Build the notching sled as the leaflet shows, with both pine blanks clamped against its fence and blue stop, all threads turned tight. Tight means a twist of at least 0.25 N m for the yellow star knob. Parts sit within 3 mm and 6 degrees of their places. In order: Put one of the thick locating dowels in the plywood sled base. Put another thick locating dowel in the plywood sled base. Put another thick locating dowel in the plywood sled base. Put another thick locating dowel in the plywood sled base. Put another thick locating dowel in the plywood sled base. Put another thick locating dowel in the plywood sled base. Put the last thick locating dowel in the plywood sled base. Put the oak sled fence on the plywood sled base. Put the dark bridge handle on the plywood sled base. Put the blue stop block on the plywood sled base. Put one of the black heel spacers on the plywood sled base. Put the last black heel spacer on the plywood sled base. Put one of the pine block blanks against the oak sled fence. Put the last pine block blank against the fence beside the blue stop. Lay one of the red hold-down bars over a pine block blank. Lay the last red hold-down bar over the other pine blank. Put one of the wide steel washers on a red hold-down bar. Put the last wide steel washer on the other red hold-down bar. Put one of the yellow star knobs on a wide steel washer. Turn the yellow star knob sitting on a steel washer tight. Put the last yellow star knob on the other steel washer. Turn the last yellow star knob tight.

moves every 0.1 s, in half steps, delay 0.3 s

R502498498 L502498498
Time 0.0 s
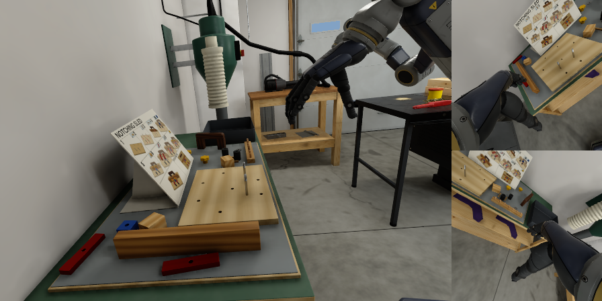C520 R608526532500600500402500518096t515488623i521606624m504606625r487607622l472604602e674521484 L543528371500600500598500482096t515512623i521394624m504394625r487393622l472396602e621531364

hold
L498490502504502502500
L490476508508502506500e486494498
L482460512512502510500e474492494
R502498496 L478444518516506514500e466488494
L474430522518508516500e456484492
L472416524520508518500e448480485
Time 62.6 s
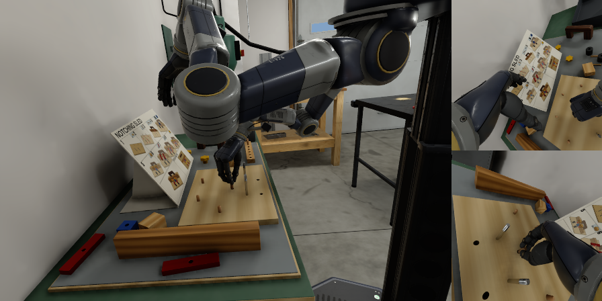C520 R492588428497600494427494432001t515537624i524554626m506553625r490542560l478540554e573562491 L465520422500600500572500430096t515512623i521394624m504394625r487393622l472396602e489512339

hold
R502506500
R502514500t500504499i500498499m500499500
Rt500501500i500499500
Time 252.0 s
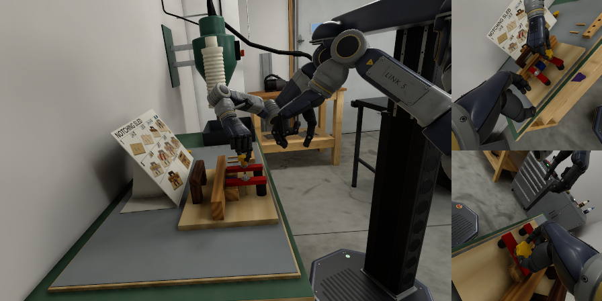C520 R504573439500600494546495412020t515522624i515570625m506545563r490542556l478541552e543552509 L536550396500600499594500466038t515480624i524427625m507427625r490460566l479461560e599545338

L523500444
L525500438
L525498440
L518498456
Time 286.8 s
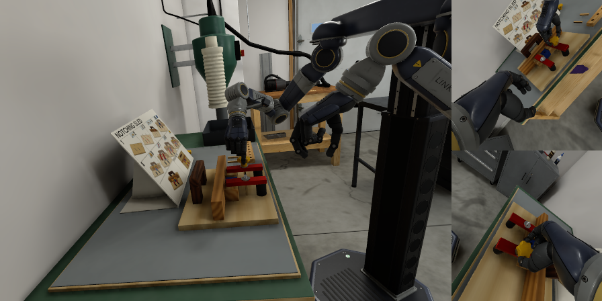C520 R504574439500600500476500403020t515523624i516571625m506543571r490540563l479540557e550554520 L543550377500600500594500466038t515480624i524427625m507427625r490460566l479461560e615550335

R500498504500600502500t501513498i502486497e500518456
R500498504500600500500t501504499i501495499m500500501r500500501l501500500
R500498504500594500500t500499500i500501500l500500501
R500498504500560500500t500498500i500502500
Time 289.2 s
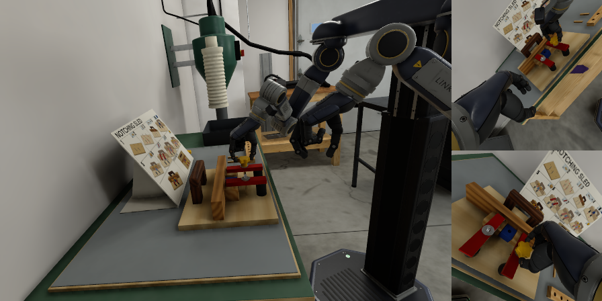C520 R504574439500600499400500498024t512520624i516575625m506543573r490540564l479540558e555563504 L543550377500600500594500466038t515480624i524427625m507427625r490460566l479461560e615550335

R502500500500400500500i500501500m500500501r500500501e501478556
R502498498498400500500r500500501
R502498500498398500500m500500501
R502498500498398502500l500500501
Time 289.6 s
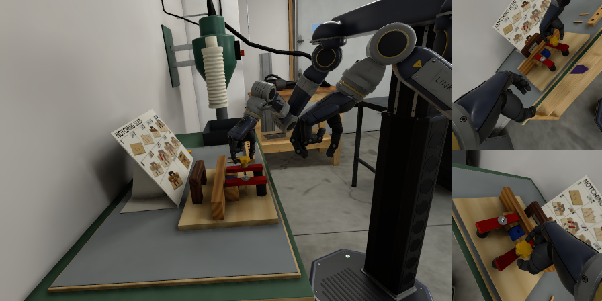C520 R504574440500600500418500443030t514516624i515579625m506543573r490540565l479539559e558562513 L543550377500600500594500466038t515480624i524427625m507427625r490460566l479461560e615550335

R502498500498400500500
R502498500498400500500
R502496500498400500500t501504500i500496500
R502496500498400500500t501505500i500495500
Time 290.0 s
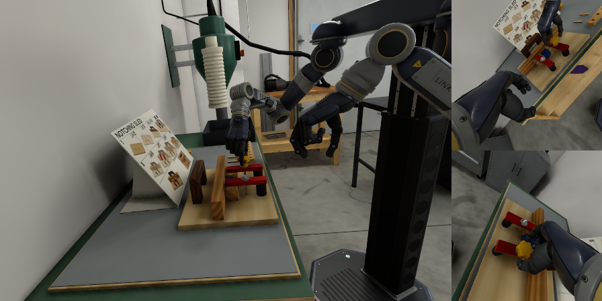C520 R504574440500600501481501402031t514515624i515579625m506543574r490540566l478539559e552554521 L543550377500600500594500466038t515480624i524427625m507427625r490460566l479461560e615550335

R502498500498408500500i500495500e438448455
R502498500500444500500t500504500i500495500
R502498500500482500500t500498500i500495500
Ri500495500
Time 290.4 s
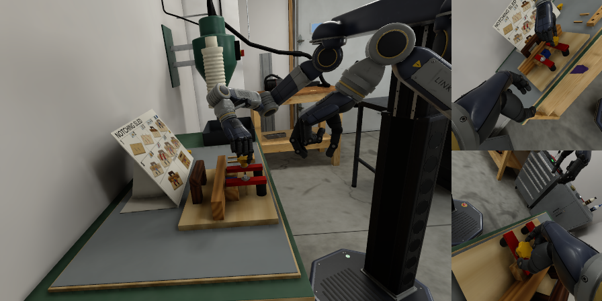C520 R504574440500600499561499421025t515519624i515575625m506543574r490540566l478539560e535541513 L543550377500600500594500466038t515480624i524427625m507427625r490460566l479461560e615550335

Rt500502500i500498500
Rt500510499i501491498m500500498r500500498l501501498
Rt501517497i502485496m500500497r500500497
Rt501512498i502488497m500500497l501501497
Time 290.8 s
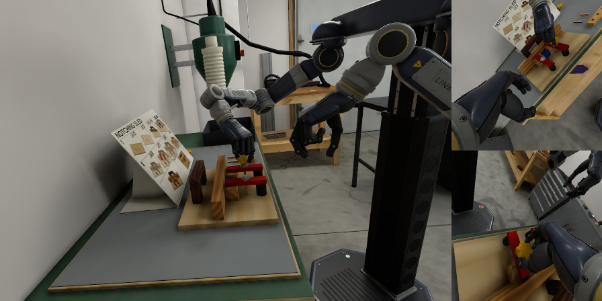C520 R504574439500600499567499426025t515517624i515572626m506543574r490540566l478539560e533539512 L543550377500600500594500466038t515480624i524427625m507427625r490460566l479461560e615550335

R500500502t501513498i501487497m500500497r500500497
Rm500500497r500500497l500500498
Ri501486497m500500497r500500497l500500498
Rt501515497i502484496m500500497r500500497l500500498
Rt501517496i502482495m500500497r500500497l500501498
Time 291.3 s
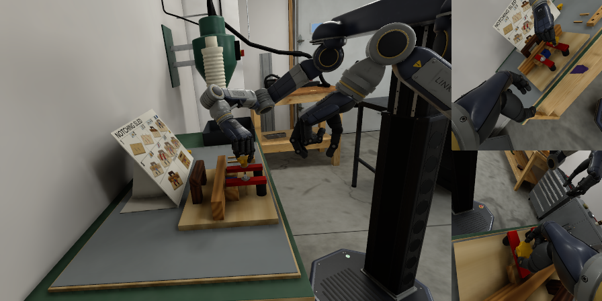C520 R504574440500600499567499426021t515521624i515571625m506543570r490540562l479540557e533539512 L543550377500600500594500466038t515480624i524427625m507427625r490460566l479461560e615550335

R500500502500514500500t502517496i503481495m500500497l500501498
R500500502500542500500i502481495m500500497r500501498l500501498
R500500502500562500500i502482495l500501498
R500500502500568500500m500501498l500501498e542532534
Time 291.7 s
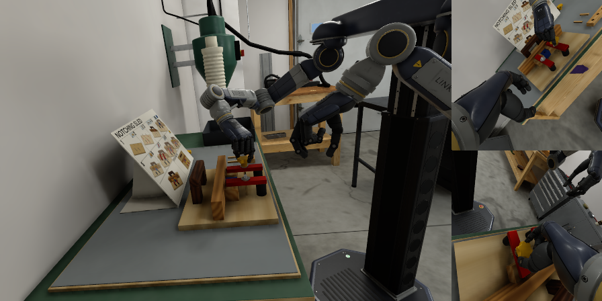C520 R504574440500600500566499425020t515522624i515571625m506543566r490540559l479541554e533539512 L543550377500600500594500466038t515480624i524427625m507427625r490460566l479461560e615550335

R498500502500568500500t505517496r499501499
R498500502500568500500
R498500502500560500500
R498498502498542502500t508517496m500501499r500502499
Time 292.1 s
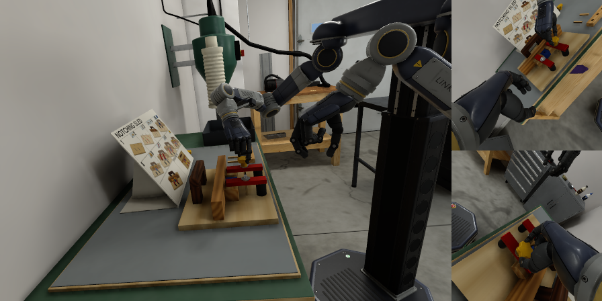C520 R504574440500600500528500404021t512522624i516571625m506544564r490541557l478542551e540545518 L543550377500600500594500466038t515480624i524427625m507427625r490460566l479461560e615550335

R498498502500530502500
R496500504500526500500t510518496
R496500504500524500500
R498498504500526500500t511518496e510504506
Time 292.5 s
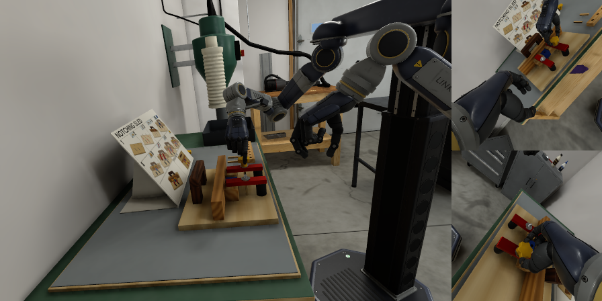C520 R504574439500600499491499400021t511521624i517571625m506545563r490542556l478542551e548551521 L543550377500600500594500466038t515480624i524427625m507427625r490460566l479461560e615550335

R498498504500526500500
R496500504500526502500t513518496
R502500502500494500500
hold
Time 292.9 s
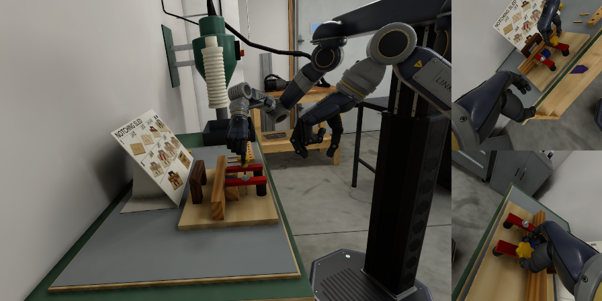C520 R504574439501600499473499404022t511521624i517571625m506545562r490543556l478542551e551553522 L543550377500600500594500466038t515480624i524427625m507427625r490460566l479461560e615550335

hold
hold
Rt512519496i500483496
R502498502500508500500t512521495i500481495
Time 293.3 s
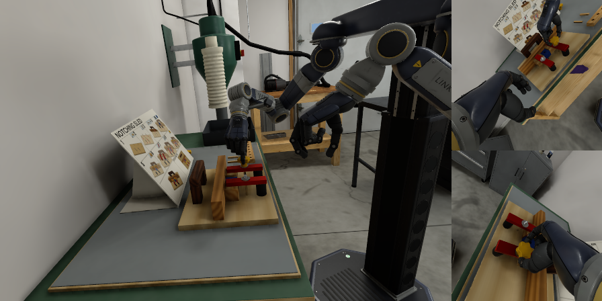C520 R504574439501600499477499403022t513521624i517570625m506545562r490543556l478542551e551553522 L543550377500600500594500466038t515480624i524427625m507427625r490460566l479461560e615550335

R502498502500522500500i500480495
R500498502500530500500t513522495
R500498502500520500500
hold
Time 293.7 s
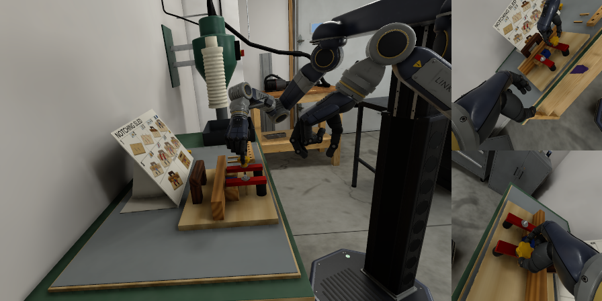C520 R504574439501600499473500404022t513521624i516571625m506545562r490543556l478542551e551553522 L543550377500600500594500466038t515480624i524427625m507427625r490460566l479461560e615550335

hold
R502498502t510515497i501487497
Rt502503500i500497500
R502492502t500499500i500501500
R502482502t500498500i499502500
R498470506500504500500t501497500i500503500
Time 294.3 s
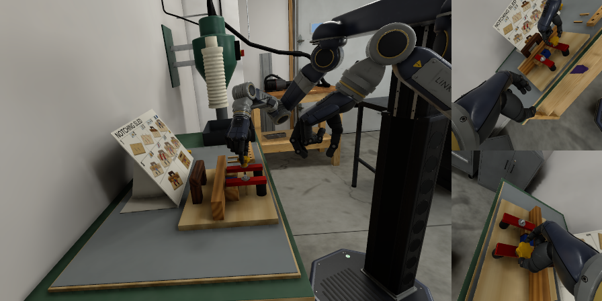C520 R504574439501600499464500407022t512521624i516571626m506545562r490543556l478542551e553555521 L543550377500600500594500466038t515480624i524427625m507427625r490460566l479461560e615550335

R496462512500506500500t501495500i500504500m500500501r500499501l500500501
R484462528500514500500t502495500i500505500m500499505r500497503l501498503
R468468548500524500500t502497500m500498507r500498506l501497504e498484522
R451480572500534500500m500498507r500500505l500499504e510488528
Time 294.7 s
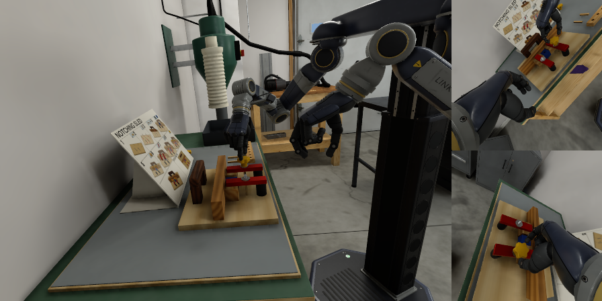C520 R504569440501600499461500408027t512518624i516574626m506545562r490543556l478542551e551553522 L543550377500600500594500466038t515480624i524427625m507427625r490460566l479461560e615550335

R439490589500542500500t501500500m500500506r500500503l500499503e518496526
R433496599500546500500m500500505r500500502e520498524
R429498603502548502500r500500502l500500502e516494522
R429498603502548502500r500500502e508492518
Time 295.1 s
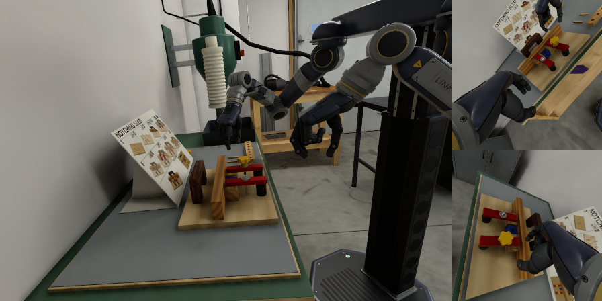C520 R495564453501600499443499418032t514514624i515579626m506543570r490541562l478540555e551550526 L543550377500600500594500466038t515480624i524427625m507427625r490460566l479461560e615550335

R429498603500548500500r500500502l501500502e502490514
R429500603502548500500r500500502l501500502e496484512
R429500601502548502500e490480510
R429498601502546502500r500499501l500500501e484478510
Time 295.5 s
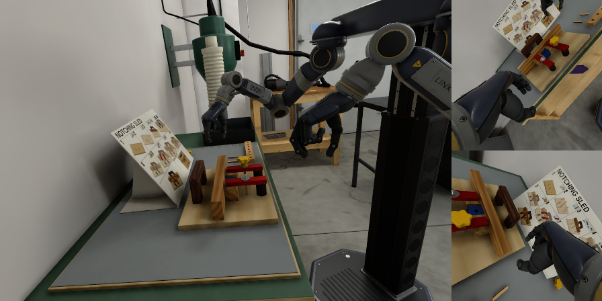C520 R478563476500600499417500445032t514514624i515579626m506543574r490541564l478540558e555549531 L543550377500600500594500466038t515480624i524427625m507427625r490460566l479461560e615550335

R429498603502542500500e478474506
R429498601502532502500e474468506
R431500599502522502500
R435512591500512502500
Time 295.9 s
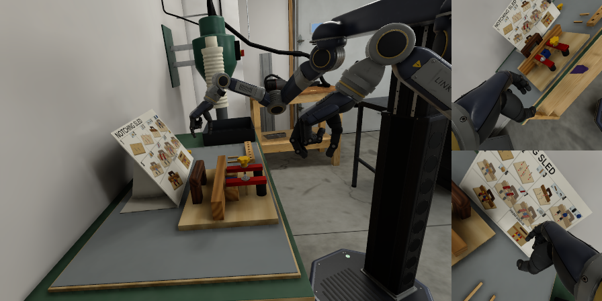C520 R462564499500600500403500478032t514514624i515579626m506543574r490540566l479539560e553545534 L543550377500600500594500466038t515480624i524427625m507427625r490460566l479461560e615550335

R443528579
R455552564502500502500
R468570546
R480576526
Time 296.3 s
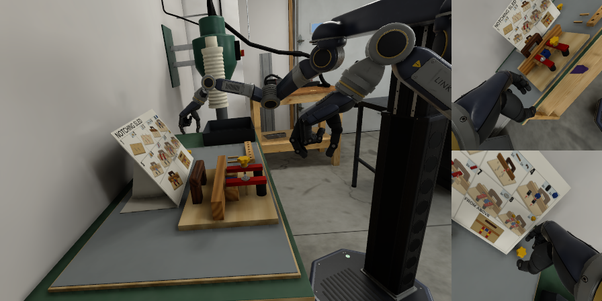C520 R447566520500600499400500492032t514514624i515579626m506543574r490540566l479539560e547538534 L543550378500600500594500466038t515480624i524427625m507427625r490460566l479461560e615550335

R490570512
R498550504
R502528500
R502510498
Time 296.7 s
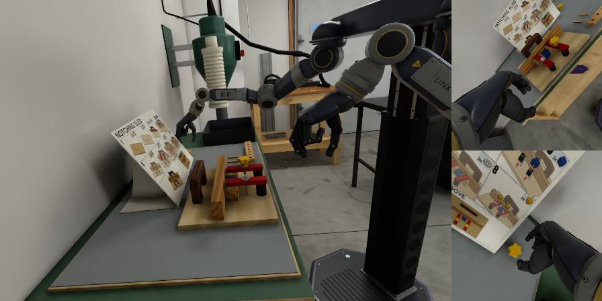C520 R440581530501600499400501492032t514514624i515579626m506543574r490540566l479539560e543537531 L543550378500600500594500466038t515480624i524427625m507427625r490460566l479461560e615550335

hold
hold
hold
hold
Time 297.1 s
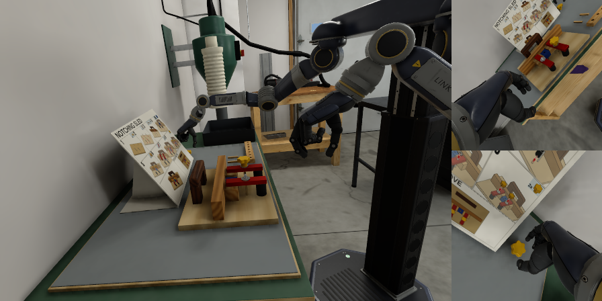C520 R439587530500600500400500492032t514514624i515579626m506543574r490540566l479539560e543539529 L543550378500600500594500466038t515480624i524427625m507427625r490460566l479461560e615550335

hold
R504496498
R504494496
R504496498
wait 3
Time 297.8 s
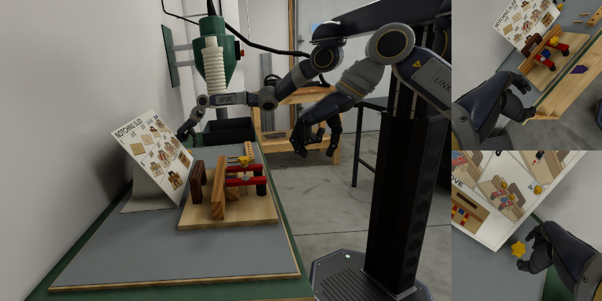C520 R439586530500600500400500492032t514514624i515579626m506543574r490540566l479539560e543539529 L543550378500600500594500466038t515480624i524427625m507427625r490460566l479461560e615550335

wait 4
R500502496500498500500
R498508494
R496516494500496500500
R496524492t501504500i500496499
R498524494t501505500i500495499e494498494
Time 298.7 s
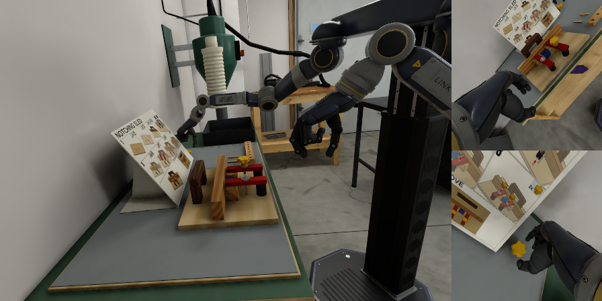C520 R439587530500600500400500492032t514514624i515579626m506543574r490540566l479539560e543539529 L543550378500600500594500466038t515480624i524427625m507427625r490460566l479461560e615550335

R502518498i500495500
R504508500t500504500i499496500
Rt500504500i500496500
Ri500495500
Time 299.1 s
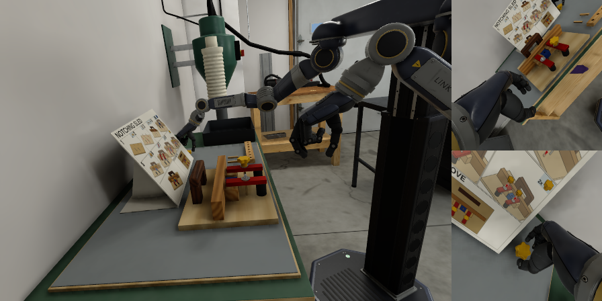C520 R438592528500600500401500490027t515517624i515576625m506543574r490540566l479539560e541539527 L543550377500600500594500466038t515480624i524427625m507427625r490460566l479461560e615550335

Rt500504500
Rt500503500
Rt501508498i501492498m500500498r500501498l500500498
Rt501514497i502487497m500500497r500500497l501500497
R502496500m500500497r500500497
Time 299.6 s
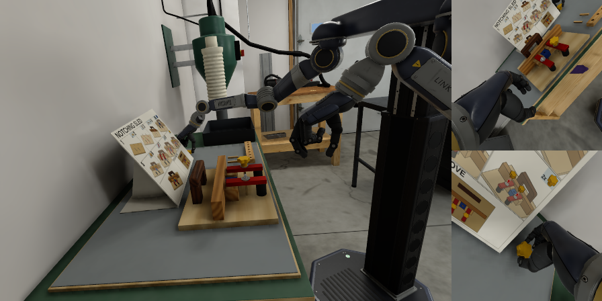C520 R438593529500600500401500490021t515521624i515571626m506543574r490540566l479539560e541539527 L543550377500600500594500466038t515480624i524427625m507427625r490460566l479461560e615550335

R504490500t501515497i501486497m500500497r500500497l501501497
R506482500500498500500m500500497r500500497
R518468498500492500500m500500497r500500497l500500498
R532450498500486500500m500500497r500500497l500500498
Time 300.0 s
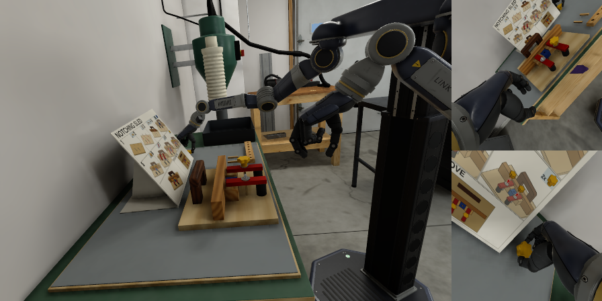C520 R438593529500600500401500490020t515522624i516570625m506543571r490540563l479539557e541539527 L543550378500600500594500466038t515480624i524427625m507427625r490460566l479461560e615550335

R550434498500476500500
R562422497500468500500m500500497r500501497l500501498
R566414489500460500500
R566414479498456500500e522484532
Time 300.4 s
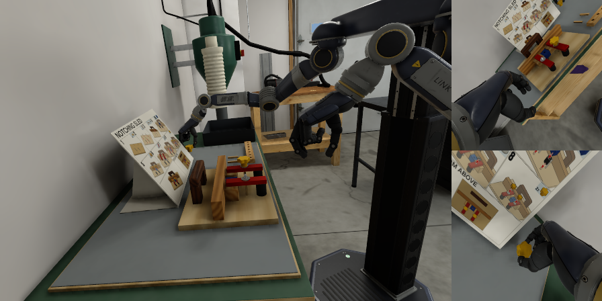C520 R443585529500600500402500482019t515522624i515570625m506543567r490540559l479540554e544540530 L543550377500600500594500466038t515480624i524427625m507427625r490460566l479461560e615550335

R560430459498456498500m500501498r499501499l500501499
R557450437500456498500
R551470412500454498500
R549488394498454498500m500501499r500501499l500500499
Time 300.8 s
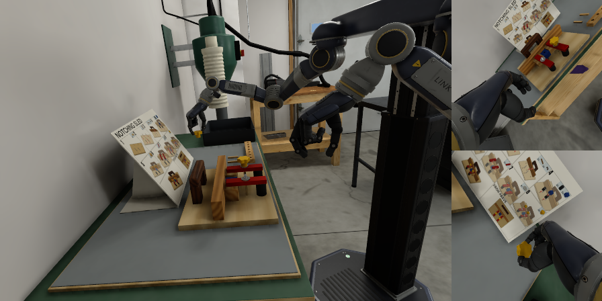C520 R457567525499600500412499453019t515522624i515570625m506543565r490541557l479541552e552540538 L543550378500600500594500466038t515480624i524427625m507427625r490460566l479461560e615550335

R547496384498454498500e492512484
R547498382500456498500e486508482
R547498384500456498500e482508476
R547498384498456500500e478506472
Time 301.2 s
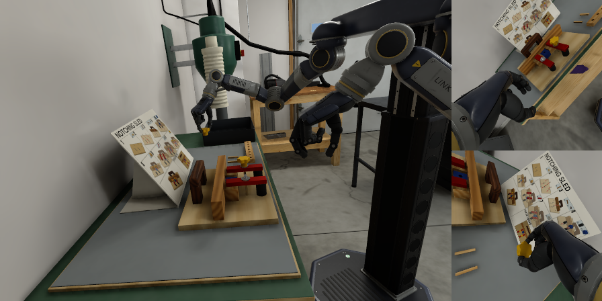C520 R468562505499600500433500426020t515522624i515570625m506545563r490542556l478542551e553541537 L543550377500600500594500466038t515480624i524427625m507427625r490460566l479461560e615550335

R547498384498456500500e474504470
R547498384500456500500e468500466
R547500384500456500500e462496460
R547498386498456498500e460494456
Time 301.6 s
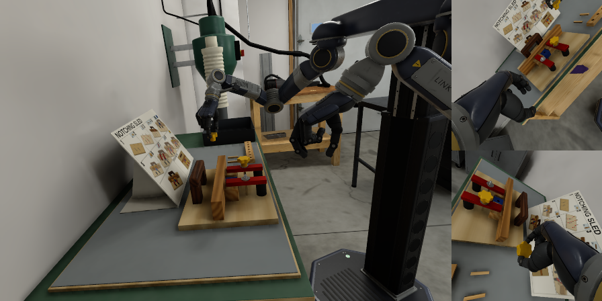C520 R478562480499600500461500408020t515522624i515570625m506545562r490542556l478542551e550543532 L543550377500600500594500466038t515480624i524427625m507427625r490460566l479461560e615550335

R547498386498456498500e458492450
R545498386500456500500e459488444
R545498386500456500500e457484436
R547500388498458500500e459482430
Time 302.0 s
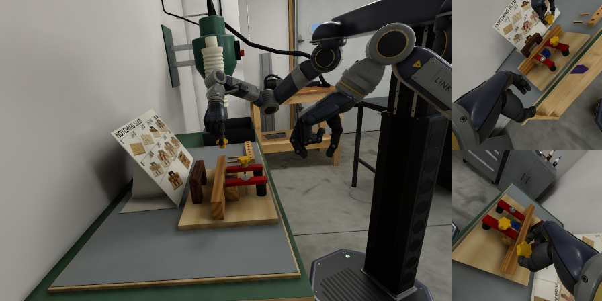C520 R488562454500600500495500400020t515522624i515570625m506545562r490542556l478542551e542543524 L543550377500600500594500466038t515480624i524427625m507427625r490460566l479461560e615550335

R543506398498460500500
R537514412498464500500
R529522434500472500500
R520524456500480502500
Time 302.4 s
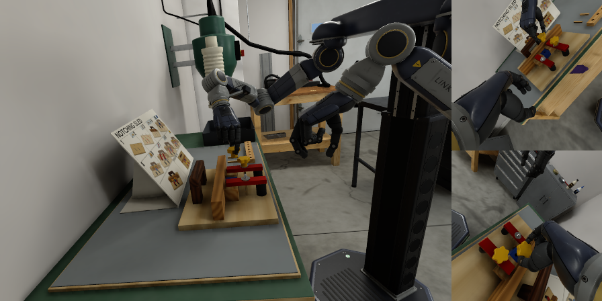C520 R498562429500600500528500404020t515522624i515570625m506545562r490542556l478542551e532539510 L543550377500600500594500466038t515480624i524427625m507427625r490460566l479461560e615550335

R512520478498490502500
R506516494
R502508500
hold
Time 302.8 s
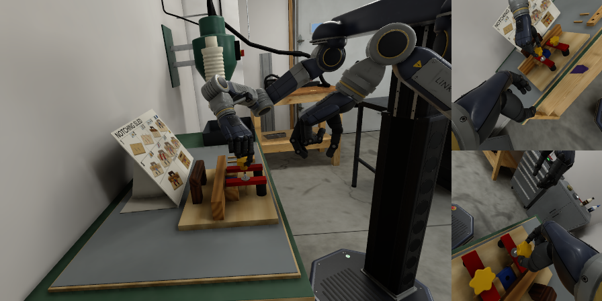C520 R503567415500600501547501412020t515522624i515570625m506545562r490542556l478542551e529538497 L543550377500600500594500466038t515480624i524427625m507427625r490460566l479461560e615550335

Rt500514497r500501500
hold
hold
hold
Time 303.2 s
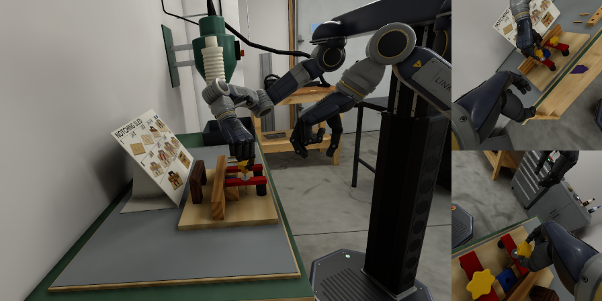C520 R503569415500600500547500412020t515522624i515570625m506545562r490542556l478542551e529539497 L543550377500600500594500466038t515480624i524427625m507427625r490460566l479461560e615550335

R502500504
hold
R502498504
hold
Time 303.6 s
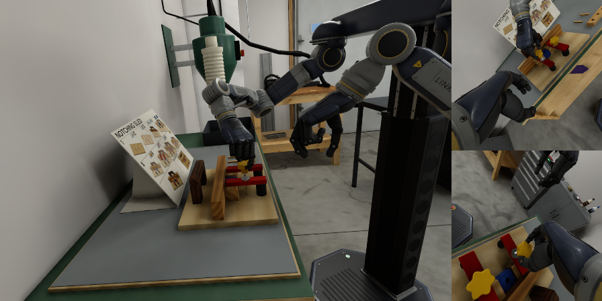C520 R503569415500600500547500412020t515523624i515570625m506545562r490543556l478542551e529539497 L543550377500600500594500466038t515480624i524427625m507427625r490460566l479461560e615550335

hold
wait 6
R502502500
R502506500
R504508500500498498500
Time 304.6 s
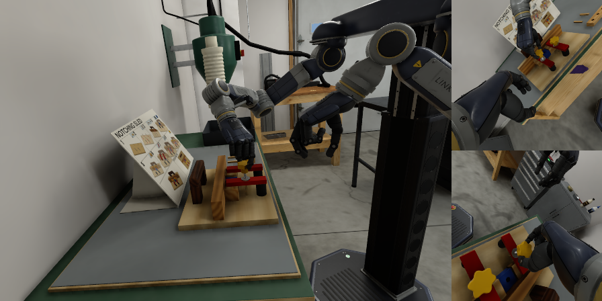C520 R503569415500600500547500412020t515523624i515570625m506545562r490543556l478542551e529539497 L543550377500600500594500466038t515480624i524427625m507427625r490460566l479461560e615550335

R504508500
R502506502500500500500
R502506502
R502506502
